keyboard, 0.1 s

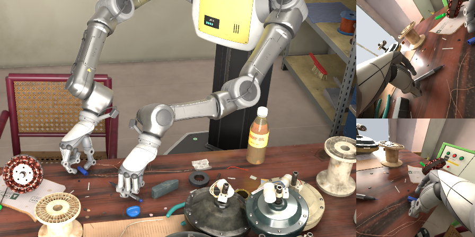R -252 1008 1215, 15 92 -36, -76 -12 -64, 13, tips 16 30 122, 18 72 123, 7 47 79, -11 43 71. L -93 1006 1118, 0 99 -15, 53 13 84, 10, tips 17 -32 122, 18 -70 124, 7 -47 79, -11 -44 69. Camera 1018, 2 55 83, 100 -4 0

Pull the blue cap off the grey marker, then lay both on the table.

R> d1 r10 w1 L> d1 r11 w2 j1 ring 0 0 1
